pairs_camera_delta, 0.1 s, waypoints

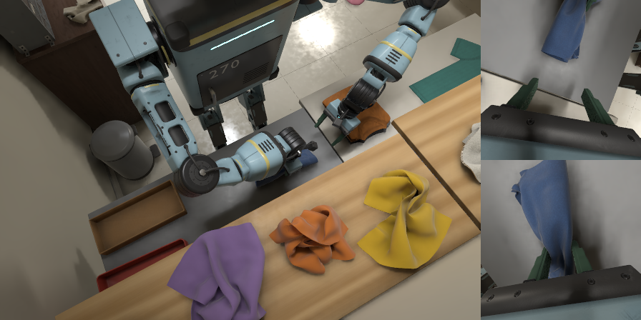R 158 26 1065, 5 38 93, 47 81 -36, 36. L 310 -95 1065, -29 51 81, -60 -76 26, 80. Base. Camera 1045, -6 -37 -93

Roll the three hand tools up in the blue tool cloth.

R: position x=+0 y=-1 z=-1 rotation rx=+0.2 ry=+0.5 rz=+0.3 grip=-6 | L: position x=+0 y=+0 z=+0 rotation rx=-0.2 ry=+0.0 rz=-0.4 | base forward=+0 left=+0 turn_left=+0.0
